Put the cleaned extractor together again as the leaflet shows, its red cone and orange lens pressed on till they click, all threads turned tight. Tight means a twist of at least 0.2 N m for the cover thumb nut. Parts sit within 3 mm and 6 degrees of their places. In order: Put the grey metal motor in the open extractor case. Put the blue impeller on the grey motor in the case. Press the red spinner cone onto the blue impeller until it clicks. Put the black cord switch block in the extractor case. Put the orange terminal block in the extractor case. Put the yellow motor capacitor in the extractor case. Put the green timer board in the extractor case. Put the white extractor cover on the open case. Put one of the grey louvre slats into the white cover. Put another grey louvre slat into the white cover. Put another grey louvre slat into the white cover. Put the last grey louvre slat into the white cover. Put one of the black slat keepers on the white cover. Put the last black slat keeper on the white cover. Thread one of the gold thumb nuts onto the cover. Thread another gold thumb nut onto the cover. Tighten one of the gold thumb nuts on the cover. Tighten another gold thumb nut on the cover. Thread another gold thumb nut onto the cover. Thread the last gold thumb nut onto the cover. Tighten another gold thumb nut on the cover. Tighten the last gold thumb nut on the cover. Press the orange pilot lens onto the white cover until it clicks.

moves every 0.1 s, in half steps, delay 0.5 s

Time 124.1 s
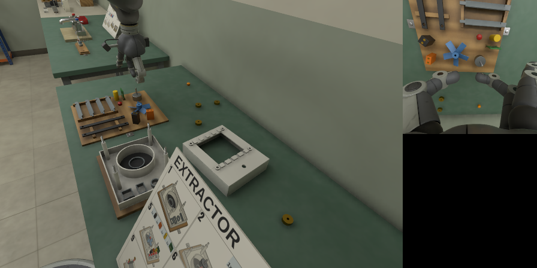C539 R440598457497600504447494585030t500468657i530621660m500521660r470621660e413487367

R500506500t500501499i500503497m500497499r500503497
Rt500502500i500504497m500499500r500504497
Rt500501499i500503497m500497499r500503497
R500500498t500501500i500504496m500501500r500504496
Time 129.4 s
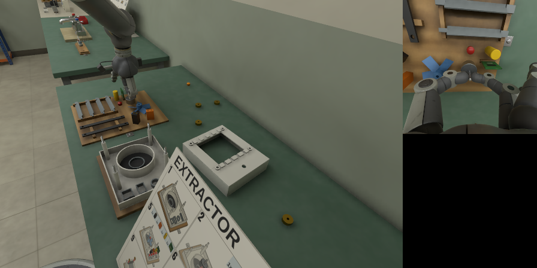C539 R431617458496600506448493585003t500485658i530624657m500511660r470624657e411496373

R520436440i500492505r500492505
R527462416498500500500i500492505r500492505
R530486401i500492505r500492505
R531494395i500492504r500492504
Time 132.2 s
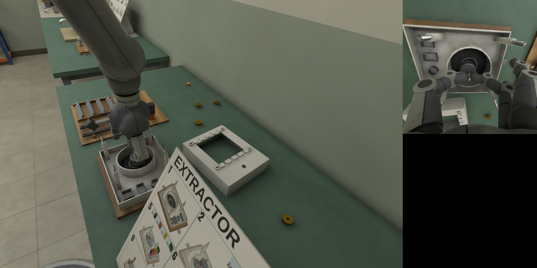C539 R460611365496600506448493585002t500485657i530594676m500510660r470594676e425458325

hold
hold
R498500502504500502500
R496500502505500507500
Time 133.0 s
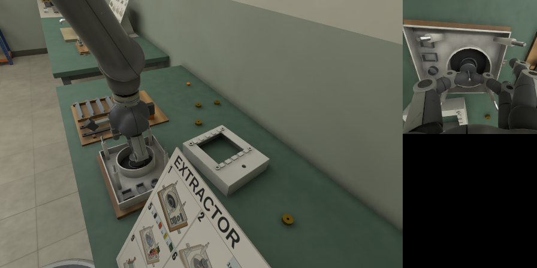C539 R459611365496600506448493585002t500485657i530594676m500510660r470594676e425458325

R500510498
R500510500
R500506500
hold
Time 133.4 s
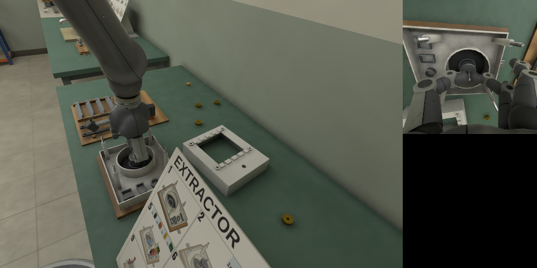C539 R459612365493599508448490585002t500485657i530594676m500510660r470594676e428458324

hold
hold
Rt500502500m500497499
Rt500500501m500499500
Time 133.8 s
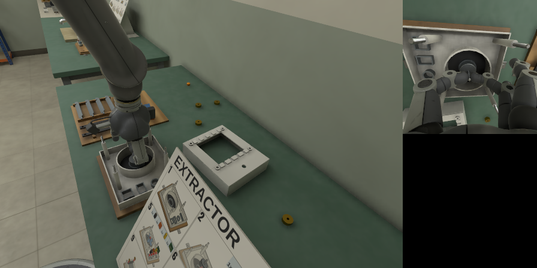C539 R459614365493599508448490585002t500485657i530594676m500510660r470594676e429460325

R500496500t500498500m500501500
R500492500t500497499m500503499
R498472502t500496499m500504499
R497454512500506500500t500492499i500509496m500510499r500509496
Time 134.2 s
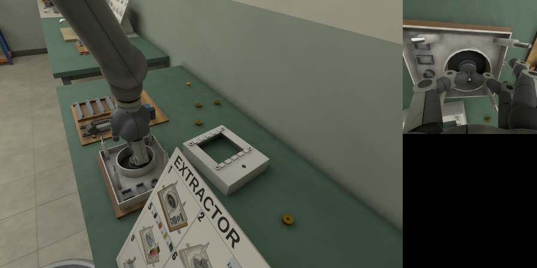C539 R459615365493599508448490585002t500485657i530594676m500510660r470594676e429460325

R492454543498522500500t500492500i500519490m500511500r500519490
R484466577496536500500t500495500i500518490r500518490
R480484600496544500500i500516490r500516490
R479496606496550498500t500499501i500513491r500513491e463520571
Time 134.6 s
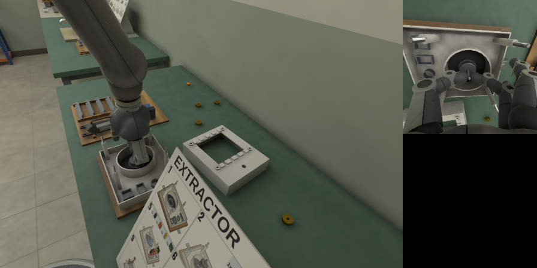C539 R459614365493599508448490585004t500483658i530594676m500511661r470594676e429459324

R479502604496550498500i500510492r500510492e460526576
R477502606496550498500i500507494r500507494
R477502606496550500500
R479502604498548500500i500503498r500503498
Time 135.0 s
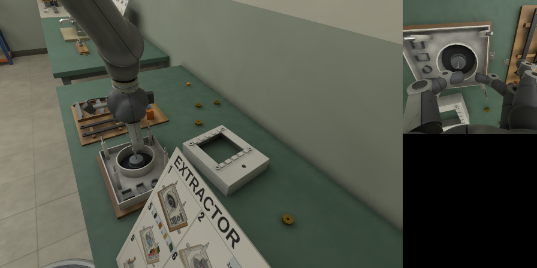C539 R457605374495600508461491592022t500476657i530609668m500521660r470609668e421456326

R479502604498548500500
R479500604498550500500
R479500606498550500500
R479502604498548500500
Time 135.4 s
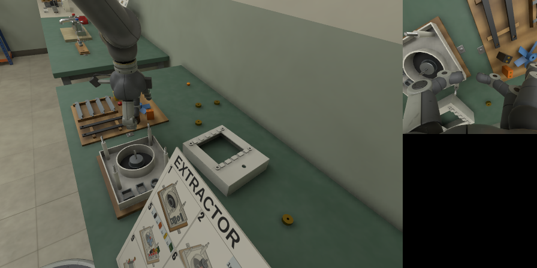C539 R452604398499600505499495600025t500475658i530622659m500523660r470622659e413462342

R482510597498544500500
R486518583500538500500
R491528549500524500500
R498532516
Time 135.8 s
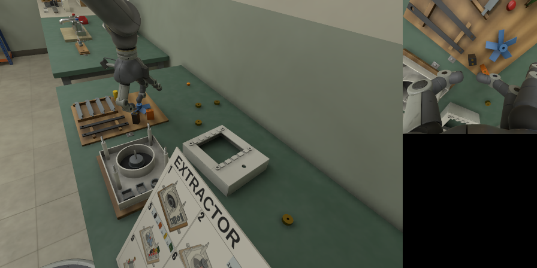C539 R448605421500600502537498593025t500475658i530625657m500523660r470625657e406471357

R500524500
R500512498
R500506500
hold
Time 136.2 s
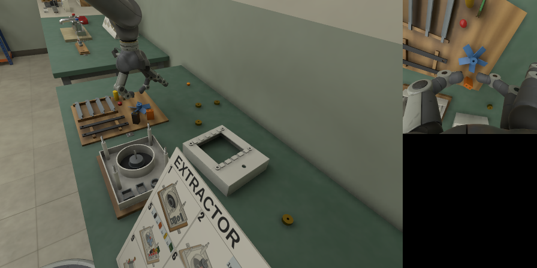C539 R444607442500600500566500575025t500475658i530625657m500523660r470625657e401486370

R502500498
hold
R502500498
hold
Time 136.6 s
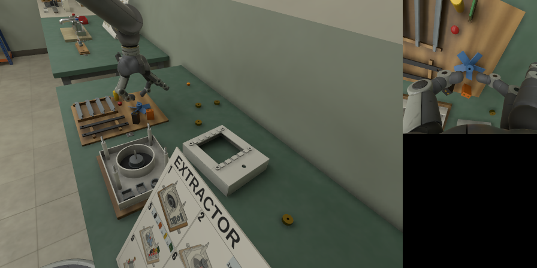C539 R443612444500600500569500573025t500475658i530625657m500523660r470625657e401490372

hold
hold
R500514500
R500530500
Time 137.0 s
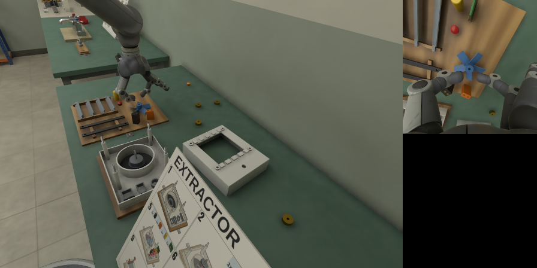C539 R443612444500600500569500573025t500475658i530625657m500523660r470625657e401490372

R502536498
R502532498e499518510
R498518500
hold
hold
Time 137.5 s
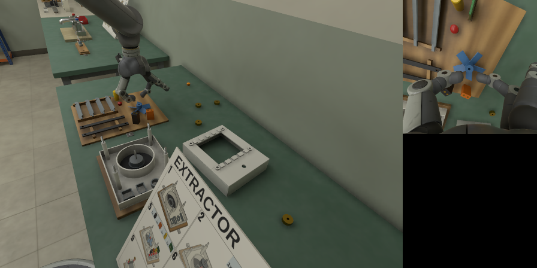C539 R444614444500600500568500573025t500475658i530625657m500523660r470625657e401491373

hold
Rt500504500m500496500
Rt500505500m500495500
Rt500505500
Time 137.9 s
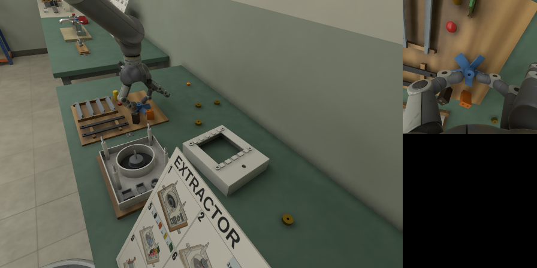C539 R444620444500600500568500573025t500475658i530625657m500523660r470625657e402494375

Rt500504500m500495500
Rt500503500m500495500
Rt500503500m500495500
Rt500499499m500499499
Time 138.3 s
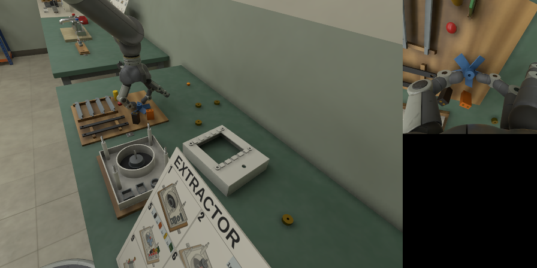C539 R444620444500600500568500573024t500475658i530625657m500523660r470625657e402494375

Rt500501498i500497502m500497498r500497502
R500498500i500494505r500494505
R500482500t500503498i500493506m500496498r500493506
R502460498i500492506r500492506
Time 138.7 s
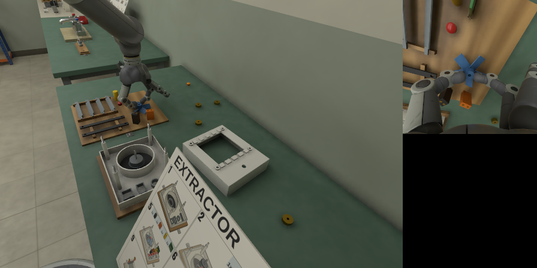C539 R443620444500600500568500573014t500480658i530625657m500517660r470625657e402494375

R502434496i500492506r500492506
R501416490500502502500t500503499i500493505r500493505
R505418466500504502500i500493505r500493505
R512430437500506500500
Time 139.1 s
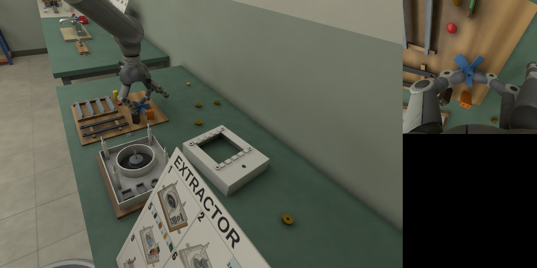C539 R443620444500600500569500573014t500479658i530621660m500516660r470621660e402494375

R517452413500508500500
R520474401498508500500
R520486398498510500500
R520488398498510502500e497454451
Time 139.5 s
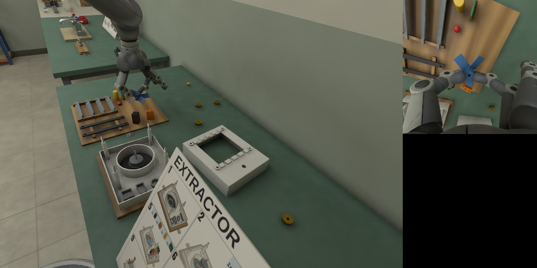C539 R444605442500600501569500572014t500479658i530612667m500516660r470612667e400486370

R521486396498510502500
R520486398498510500500
R520486398498510500500
R518486397498510500500
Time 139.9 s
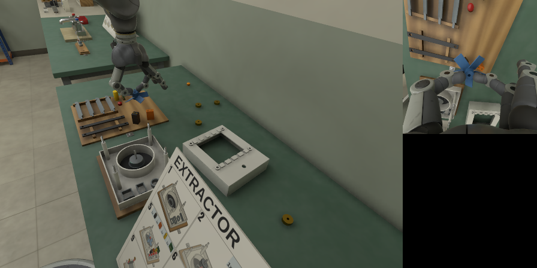C539 R448596423500600501573499568014t500479658i530608670m500516660r470608670e400471359

R520486398498510500500
R520488398498510502500
R520496401498510502500
R517506409498508500500
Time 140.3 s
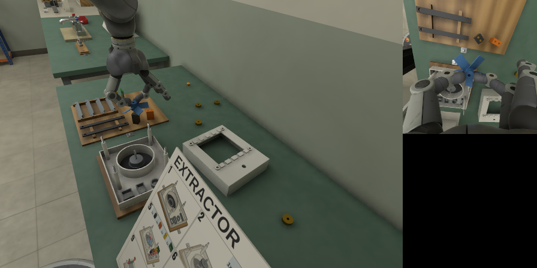C539 R452593401500600501578499562014t500479658i530608670m500516660r470608670e399461347

R513532431498506500500
R508554457498504500500
R504554482
R503538494
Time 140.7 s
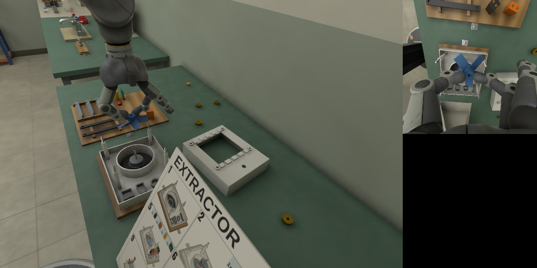C539 R456590381500600501583499556014t500479658i530608670m500516660r470608670e400453334

R500522498
R500512500
R500506500
hold
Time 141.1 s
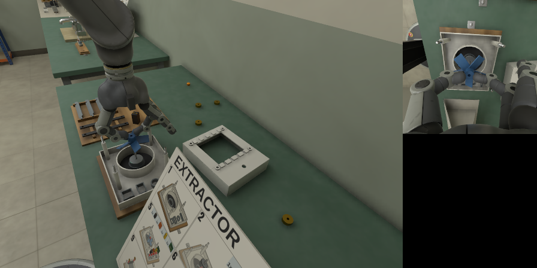C539 R459598365500600501585500552014t500479658i530608670m500516660r470608670e404453331

R500500500
R500500502
hold
hold
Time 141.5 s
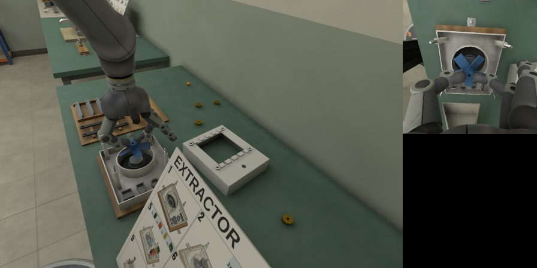C539 R459603365500600500585500552014t500479658i530608670m500516660r470608670e407455334

hold
hold
hold
R500500500500502498500
R500500500500504498500
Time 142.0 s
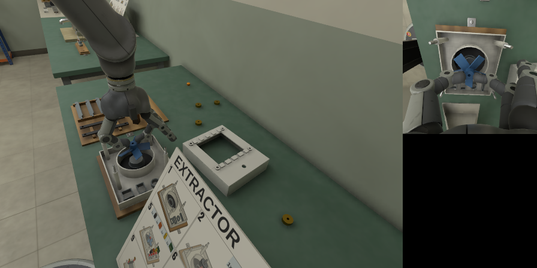C539 R459603365500600500585500552014t500479658i530608670m500516660r470608670e407455335

R500502500
R500504500
R500508500
R500514500
R500524500
R500530500
R500530500
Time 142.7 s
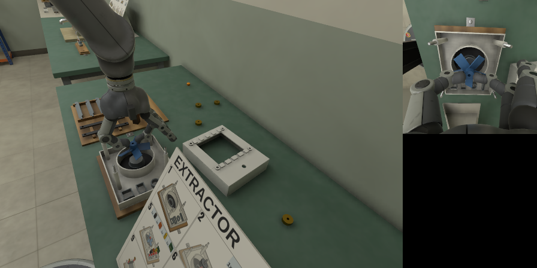C539 R459603365501600500586499551014t500479658i530608670m500516660r470608670e407455335

R500528500500500498500
R500516500
hold
hold
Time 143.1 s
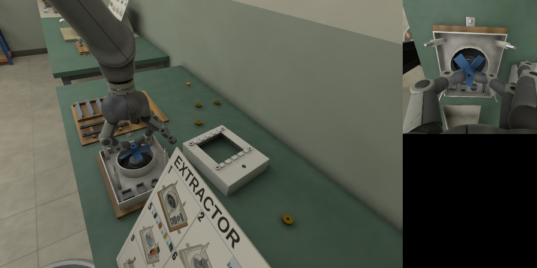C539 R459607365501600500586499551014t500479658i530608670m500516660r470608670e408457337

Rt500502499m500497499
R500498500t500501500m500499500
Rt500499500m500501500
R500492500t500497500m500502500
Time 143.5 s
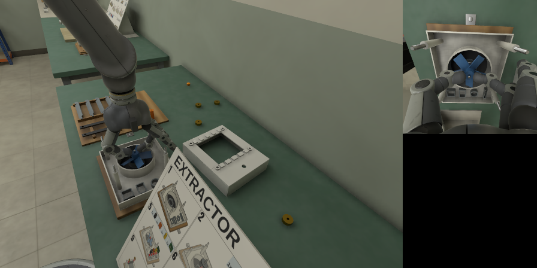C539 R459612365502600500586499551014t500480658i530608670m500516660r470608670e411460340

R500474500t500496500m500504500
R497454506500494500500i500506496m500505500r500506496e468480481
R485444531500476498500i500511492r500511492e462478478
R474448560502456498500i500513490r500513490e466480478
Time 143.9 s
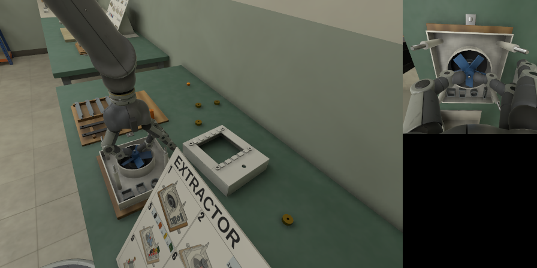C539 R459612365502600500586498551014t500480658i530608670m500517660r470608670e411460340

R466472579502442496500i500511491r500511491e480494496
R461500589502434496500i500507494r500507494e494508516
R460512595504430498500i500504496r500504496e506514525
R460512595506430499500i500503498r500503498
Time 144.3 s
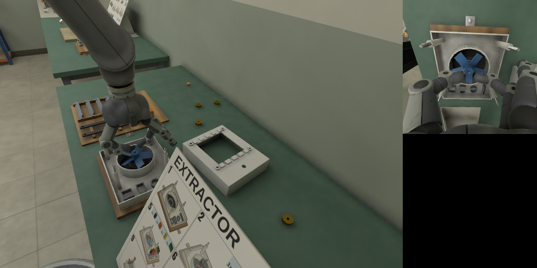C539 R459606365502600501585498552020t500476658i530608670m500520660r470608670e407457337

R459512592508430499500
R459512592508430499500
R458512594508430501500
R460512595508430503500
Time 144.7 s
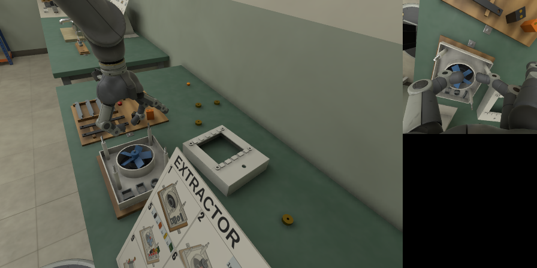C539 R452600381504600504557495582023t500476658i530622659m500522660r470622659e403455336

R463512593508430503500
R461512593508430503500
R460512595508430505500
R460512595506432505500e530554545
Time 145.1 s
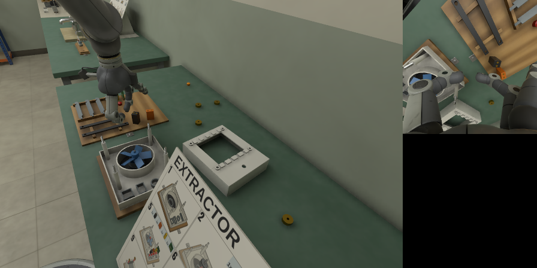C539 R443603402501600509506491599023t500475658i530625657m500522660r470625657e405460342

R462514595506432505500e525562551
R461514593505432507500e525568551
R468522581505442507500e521572548
R476530564504454504500
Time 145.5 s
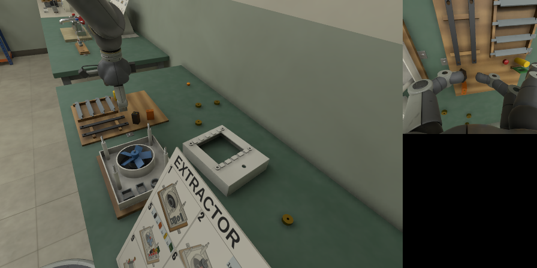C539 R433605423494599512453487587023t500475658i530625657m500522660r470625657e412467350

R484532535504474502500
R495530512
R500520500502500500500
R500512498
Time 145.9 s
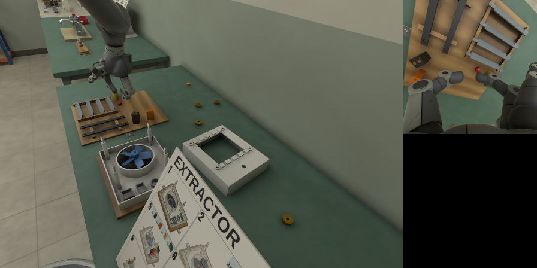C539 R424608444484598509416482551023t500475658i530625657m500522660r470625657e418481361

hold
R500502498
hold
hold
